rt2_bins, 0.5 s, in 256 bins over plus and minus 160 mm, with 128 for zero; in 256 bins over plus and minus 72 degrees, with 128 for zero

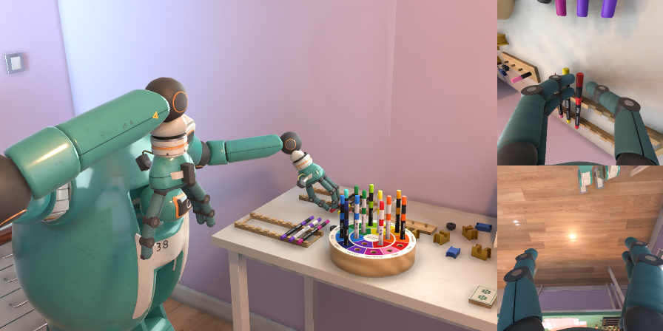R 303 -189 334, 0 0 -100, 18 98 -1, 126, tips 0 -75 146, 12 74 147, -12 74 147. L 282 676 34, 53 7 -84, -84 16 -52, 16, tips 0 17 145, 12 -16 146, -12 -16 147. Base. Camera 829 -924 764, -44 84 -33, 89 45 -5

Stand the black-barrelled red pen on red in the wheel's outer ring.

0 128 128 128 128 128 128 0 128 128 128 128 128 128 128 128 128 133 129 120 128 128 128 223 128 128 128 128 128 128 128 128 128 128 128 128
